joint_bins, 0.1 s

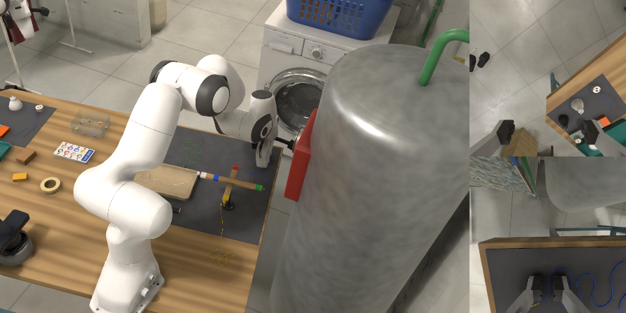R joints -9 44 -12 107 -4 25 -107, 657 -598 14, 1 -19 -98, -100 -7 0, 13. L joints -64 67 84 97 -68 79 -189, 722 420 227, 6 -2 -100, -62 -79 -2, 80. Camera -525 -775 1218, 68 17 -72, 32 -95 7

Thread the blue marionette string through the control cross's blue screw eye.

128 129 128 128 128 128 128 40 128 128 128 128 128 128 128 255
